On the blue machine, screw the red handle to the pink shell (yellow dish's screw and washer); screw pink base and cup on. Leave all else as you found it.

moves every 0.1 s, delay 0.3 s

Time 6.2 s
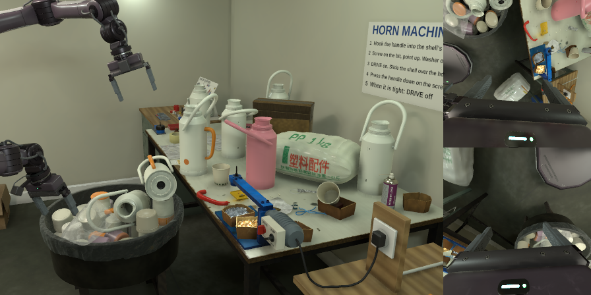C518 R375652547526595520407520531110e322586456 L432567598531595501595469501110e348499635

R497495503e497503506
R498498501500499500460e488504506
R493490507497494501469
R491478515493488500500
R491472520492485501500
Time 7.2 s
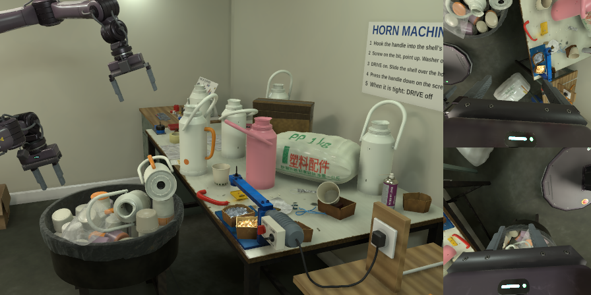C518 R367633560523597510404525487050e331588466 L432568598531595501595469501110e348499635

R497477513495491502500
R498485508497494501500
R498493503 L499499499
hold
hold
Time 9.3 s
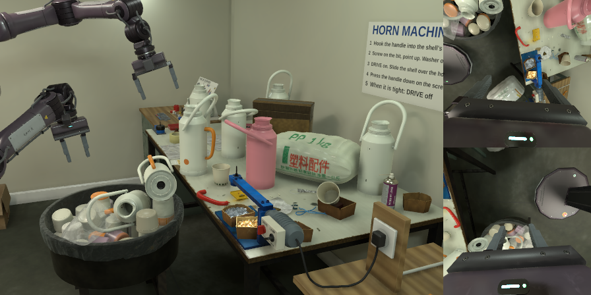C518 R386617577516599504412516456050e355591491 L451568608531595502595469507110e365499640

B548487519
B550487519
B551486519
B552486520
B553485521
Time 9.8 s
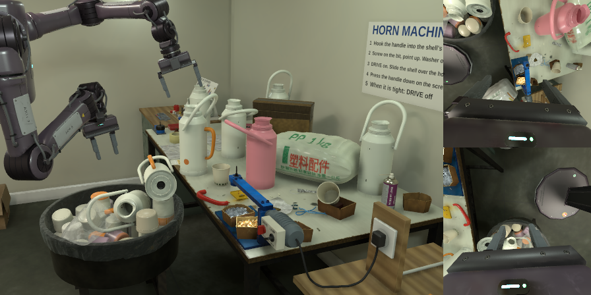C518 R408617584516599505415516450050e383591497 L472567620531595505594469513110e383499646

B553485520
B552486520
B552486520
B551486520
B550486519
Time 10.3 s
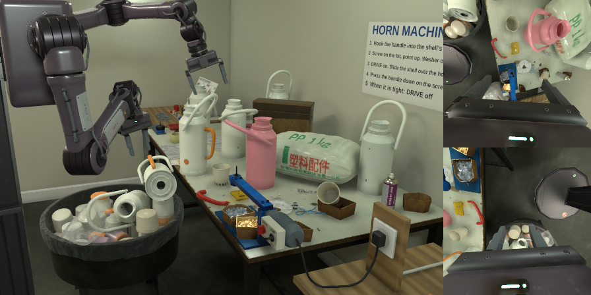C518 R434617595516599506419516443050e416591506 L495568635530595507593469520110e404499654

B549487519
B547487518
B545487518
B542488517
B540489515
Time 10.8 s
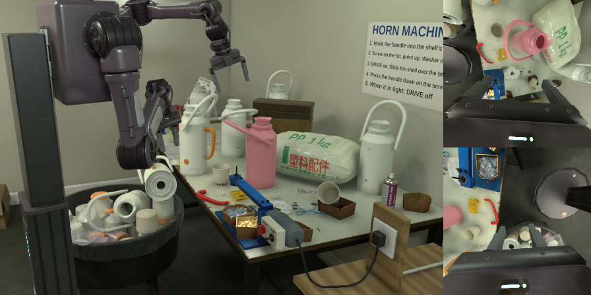C518 R458617607515599507424516438050e446591517 L515568652529595509591469527110e424499665

B537490514
B534491513
B530492512
B526492510
B523493509
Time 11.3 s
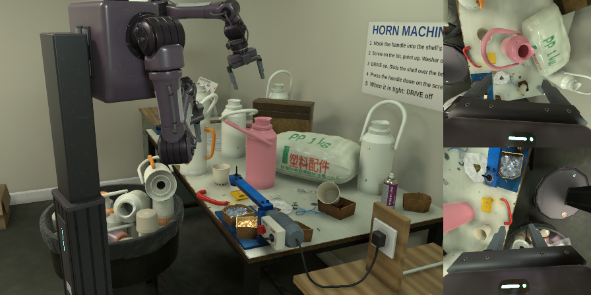C518 R477617619515599508428516433050e471591528 L532568667529595511589469533110e439499674

B519495507
B515496506
B511497504
B507498503
hold
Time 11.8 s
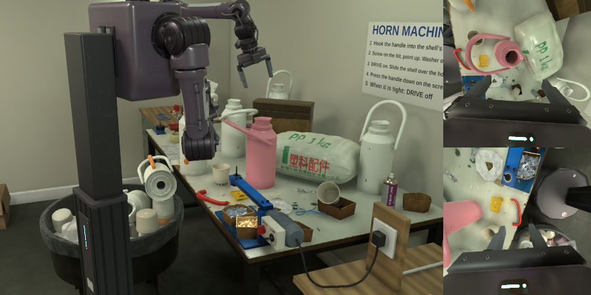C518 R488617626514599509430516430050e486591536 L541568677528595512588469536110e448499680

hold
hold
R499501499 L499501499
R501508500e499508502 L500508499e503509498
R501516500e499517502 L501516499e503517498
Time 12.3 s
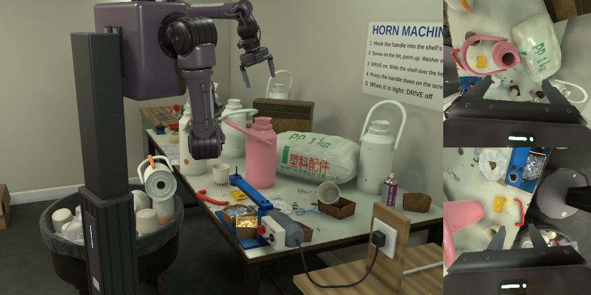C518 R491617628514599509431516430050e489591537 L543568679528595512588469537110e450499682

R500522499e499521501 L500522499e502523499
R499525499e500520500 L499525499e502524500
R499523498e500520500 L498522499e502522500
R499520499e500520501 L499519499e502521499
R499519499e500520502 L499518498e502521499
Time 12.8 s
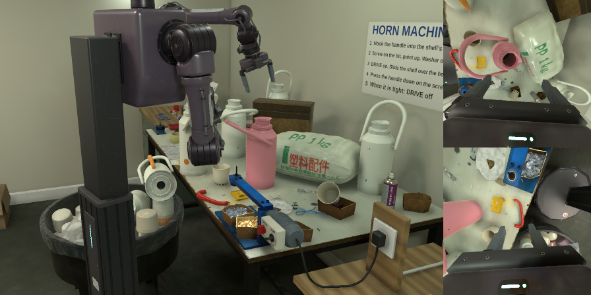C518 R491623628514599509431516430050e489597537 L543574679528595512588469537110e451505681

R500519499e500520501 L499520498e502521499
R500518499e499520502 L500518499e502520499
R500516499e498520502 L500515499e502519498
R500511499e498518503 L499510499e502515498
L499504498
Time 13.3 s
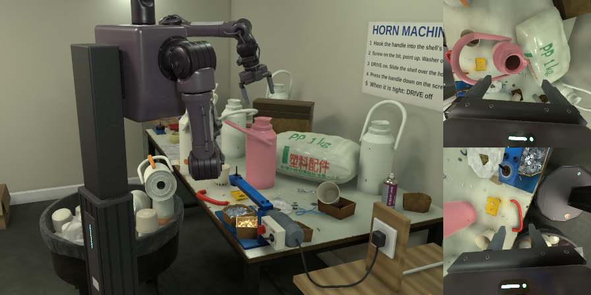C518 R490636628514599509431516430050e489608537 L542586679528595512588469537110e450517682

hold
hold
L499500499
hold
R499502499 L500501499
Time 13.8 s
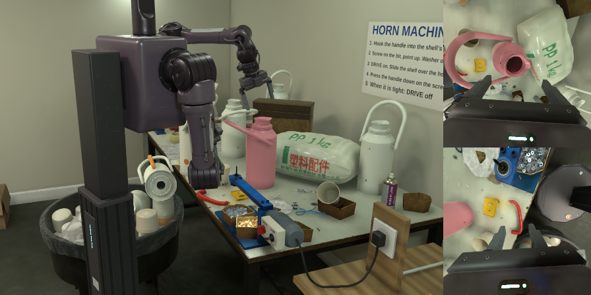C518 R491640628514599509431516430050e489615538 L543591679528595512588469537110e450522681

R499507500499500500500 L500504500499500502500
R500515501497499500500 L501509502498500505500e515497489
R501526503495499500500 L503518504496500510500e525498480
R502536504493499501500 L504523506495500513500e535502471
R503541505492499501500 L505525506495500513500e540508464
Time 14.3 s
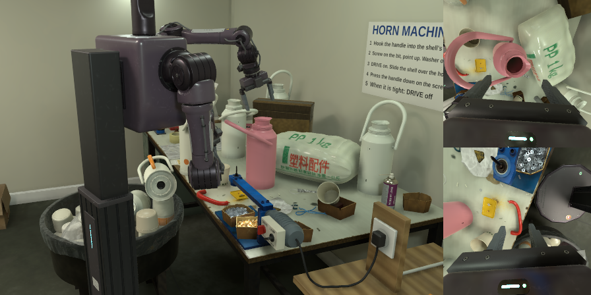C518 R491643628514599508431515429050e489615538 L543592679526596511588472537110e451523681

R502542505492499501500 L504524506495500512500e543515456
R500539505493498500500 L502523504496500509500e536519459
R501536504494498500500 L502521502498500505500e526522468
R500529502 L500521500e515522481
R500522501498500500500 L498521499500500501500e508518490
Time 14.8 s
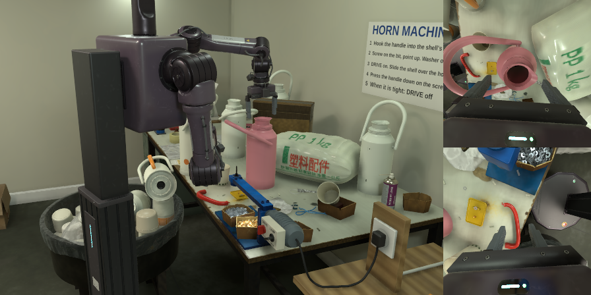C518 R492664631513599493432504426050e489614544 L545606683503600501592496539110e469525665

R499518500 L497519499
R499518500 L497515499
R500516499 L498508499
R500512499
R500506499
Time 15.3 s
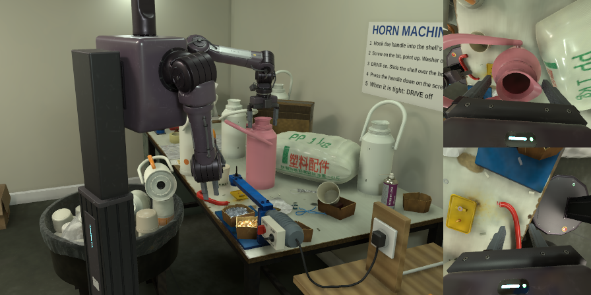C518 R492678633513598488433500425050e490614549 L546617684500600500592500538110e476533656

hold
hold
R499500499500500500460 L497499499500500500460
R499500499500500500460 L497499499500500500460
R500499499500500500460 L497500498500500500460
R500499500
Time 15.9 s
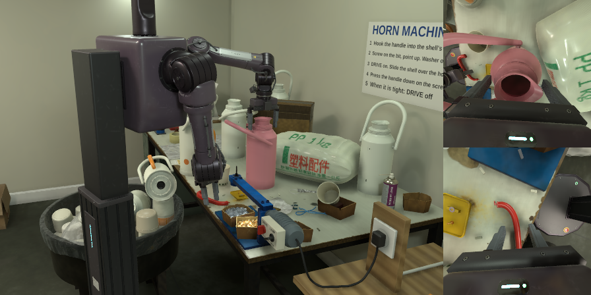C518 R492682633513598488433500425050e490613550 L546618684500600500592500539110e477535656

L497499498500500500460
R499499499500500500465 L497499498500500499460
L497499498500500499490
R500500499 L497499499500500500490
L498499498500500500490
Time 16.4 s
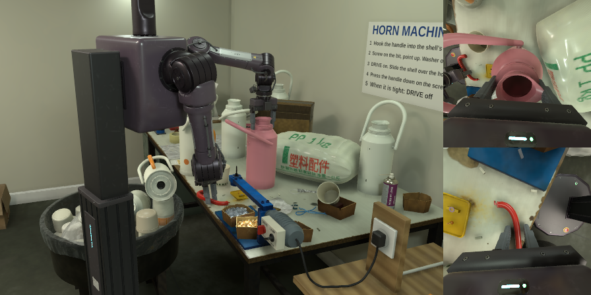C518 R492682633513598488433500425020e490613550 L546618684500600500592500539083e477535656

hold
hold
L497499499
hold
hold
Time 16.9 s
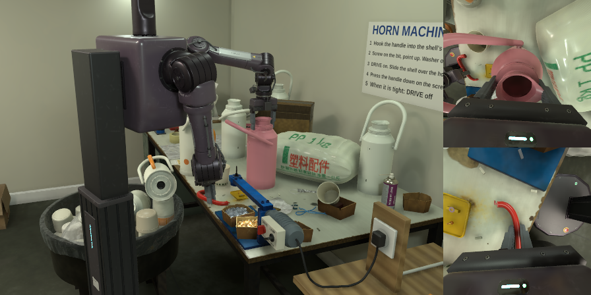C518 R492682633513598488433500425012e490613550 L546619684500600500592500539083e476535657

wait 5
L496499499
L495498499
hold
hold
hold
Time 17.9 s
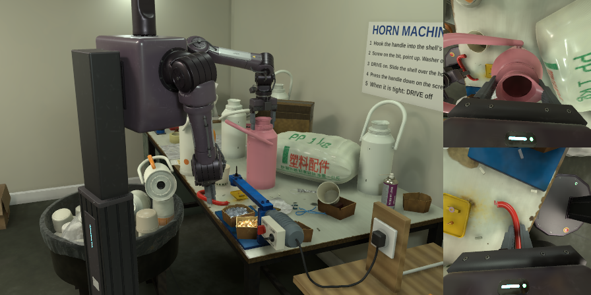C518 R492682632513598488433500425012e490613550 L546619684500600500592500538083e476534657

R499493499 L497493498
R499485498501500500500 L495487498
R496476495503499501500 L485484493500502501500
R492472490506499502500 L473484486500504501500
R486482483509499503500 L467487483498503497500
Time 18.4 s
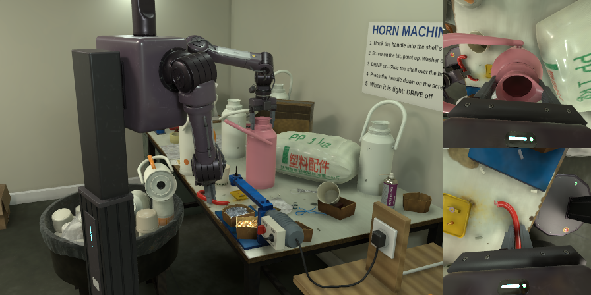C518 R492681632513598488433500425012e490613550 L546618684500600500592500539083e475533658

R483496478511498504500 L466490483496500494500
R479502477513497505500 L465492481495499492500
R472501476515496507500 L463490477494499491500
R464499477516496509500 L459489474493499492500
R458495481516497510500 L457488473493499494500
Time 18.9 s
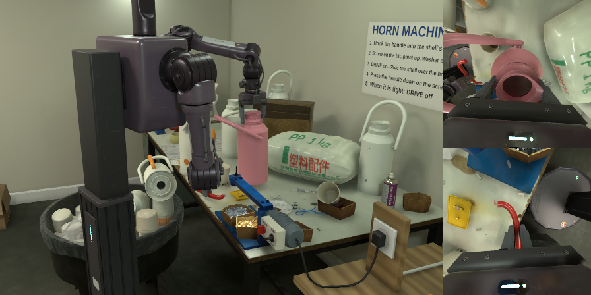C518 R487672626508600501435507424012e488615535 L533611678505600498593496536083e457524677

R456491488516498511500 L456488474494499496500
R457487497516499511500 L456488476496500499500
R460484504515501511500e490493481 L455487478498501502500
R463481508515502512500e487494485 L455486480499501504500e471491502
R466479510515503512500 L453485483501501506500e474479497
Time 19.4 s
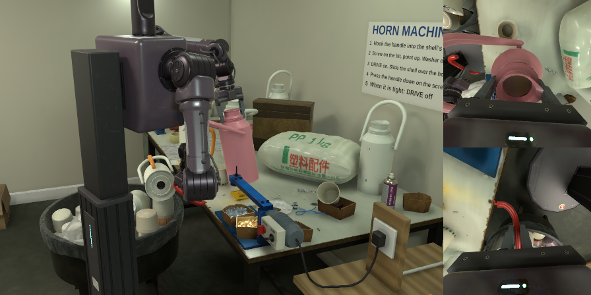C518 R467670616491595531437518424012e486612510 L512605666520597488591487539083e427526692

R468477512515503511500 L451484487503501508500e478470492
R470475514515504511500 L451483491505501510500e482466489
R472474515515504511500 L453483495506502512500e487463486
R474473515515505511500 L460485499506501512500e492465484
R476472516515505511500 L472489501505500509500e495475487
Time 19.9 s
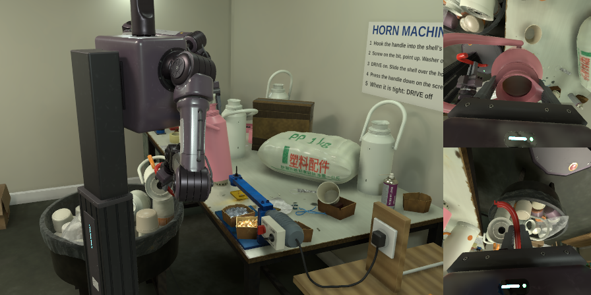C518 R448660621474579556430524433012e482609502 L487598657512599489592493538083e411518692

R478471516515505511500 L484493501503500506500e498487493
R480470516515505511500 L493496500e501495497
R483470516515505510500
R487471516515506510500
R492473515514506510500 L500499498
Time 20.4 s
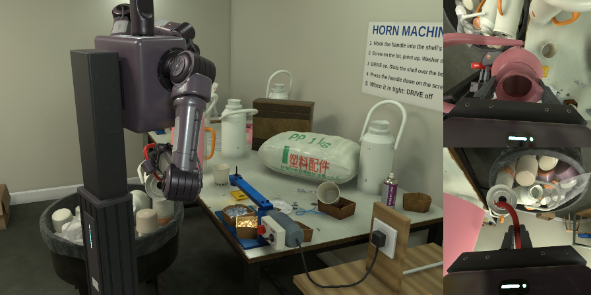C518 R434645630466553578419525447012e475607500 L468591656496600498593505537083e405504686

R498476514512505509500
R506482512510504507500
R515490511506503504500
R519496509503501502500
R517499507
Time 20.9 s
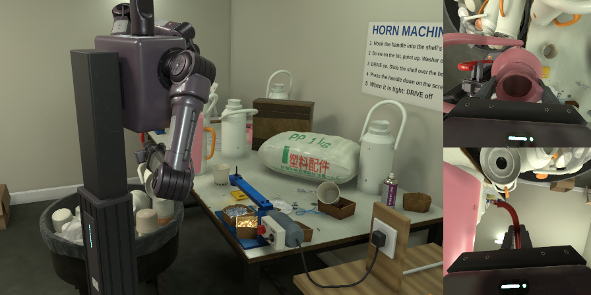C518 R428630639468525591410521462012e469607502 L468591656495600498593505537083e405504686

R513501504
R506500500
hold
hold
hold
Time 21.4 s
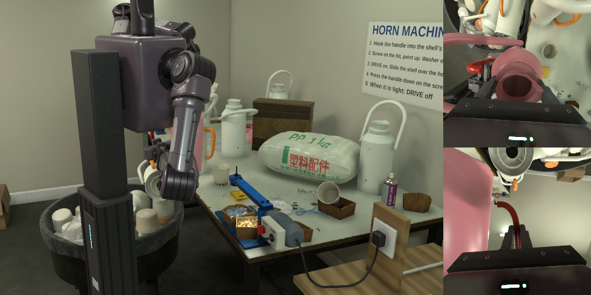C518 R436628644469518593408519466012e473609505 L468591656495600498593505537083e405504686

hold
hold
L501499498
R500499498 L502499498
hold
hold
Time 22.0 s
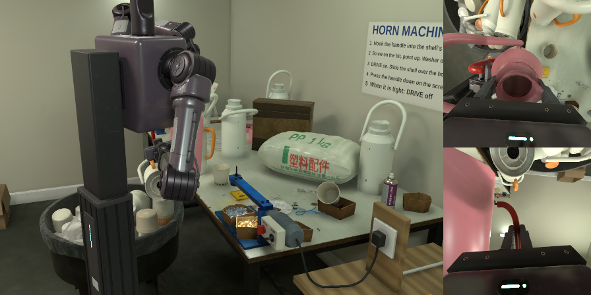C518 R436628644469518593408519466012e473609505 L468591656495600498593505537083e405504686

R500499499
hold
R501498500
R503497501
R504496501
R504498501499500500500
R503500500
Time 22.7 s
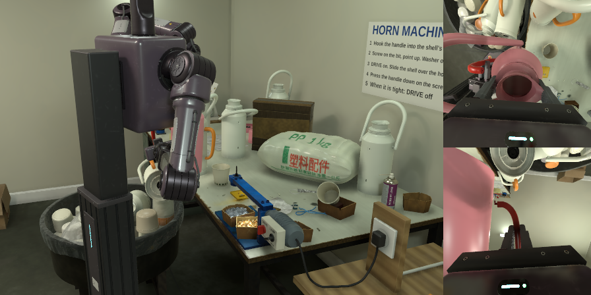C518 R437627644469518593408519466012e473609505 L469591656495600498593505537083e406504686

R502500499
hold
R501499498
R501499497
hold
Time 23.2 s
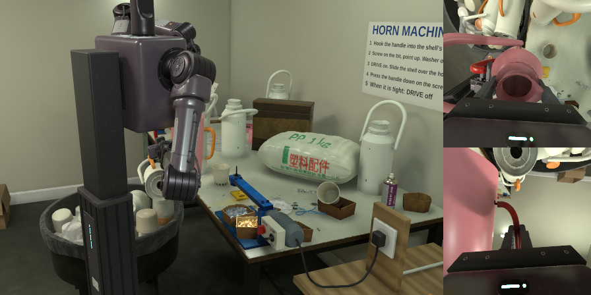C518 R439627645469519593408519466012e474610506 L469591656495600498593505537083e406504686

hold
hold
R500499500
R499499501
R499499501
R499500501
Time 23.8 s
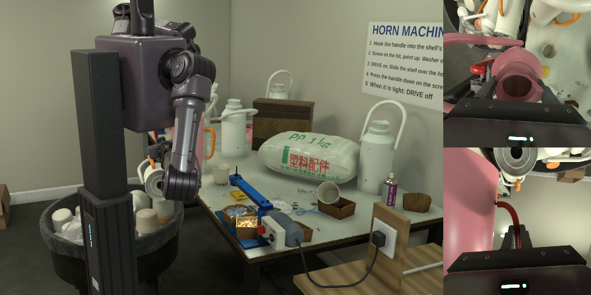C518 R439627645469519593408519466012e474609505 L469591656495600498593505537083e406504686

R499500501
R500499500
R501499498
R502499497
R502499497
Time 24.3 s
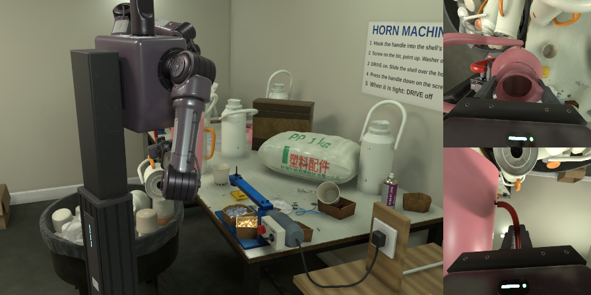C518 R439627646469519593408519466012e474610506 L469591656495600498593505537083e406504686

R502500498
R502500499
R502500499
hold
R501500499500500501500
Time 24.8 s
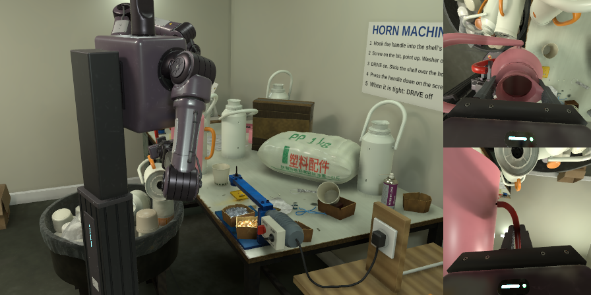C518 R440627646469519593408519466012e474610506 L469591656495600497593505537083e406504686

R501501499500500502500
R501501499499500502500
R500500499499500502500
R500500499499500502500
hold
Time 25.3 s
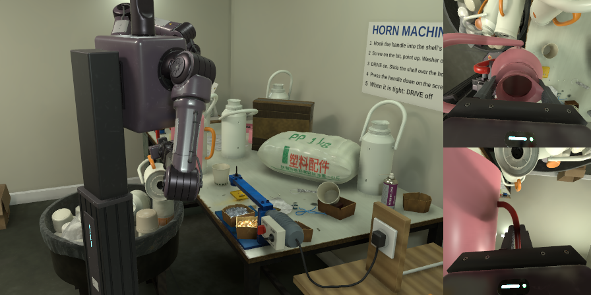C518 R440627646469519593408517466012e475610506 L469591656495600498593505537083e406504686

hold
R499500498500500501526
hold
hold
hold
hold
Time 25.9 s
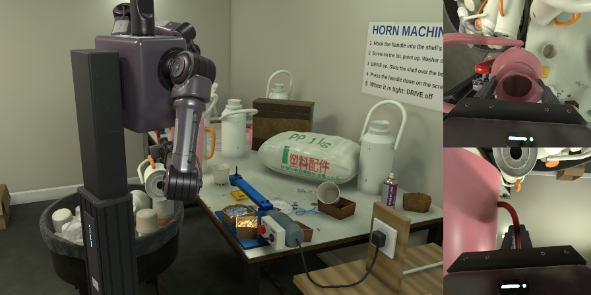C518 R440627646468519593407514466012e475610506 L469591656495600498593505537083e406504686

hold
R501499498
R502498493
R504497487
R510497477498500501500
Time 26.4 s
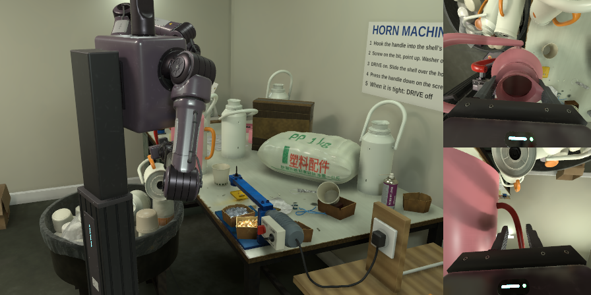C518 R440628646468519593407514465038e475610506 L469591656495600498593505537083e406504686

R516499468496499502500
R522507470492498505500
R526516478487498507500
R530520487484499508500
R532521492483500508500
